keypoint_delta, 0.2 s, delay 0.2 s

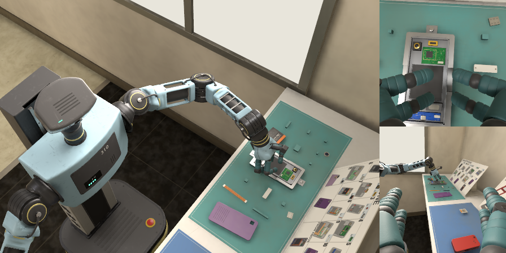R -304 1001 212, 79 7 61, 61 -10 -78, 112, tips 19 -66 131, 19 66 131, -19 66 131, -19 -66 131. L 265 1244 683, 42 87 -27, -56 1 -83, 21, tips 19 18 108, 19 -18 108, -19 -19 108, -19 19 108. Base. Camera 1290, -2 82 57, 100 3 0

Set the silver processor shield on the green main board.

R500500500499500499499500499 L520505395541478500528478497t500500501i500500501m500501501r500499501 B500500500
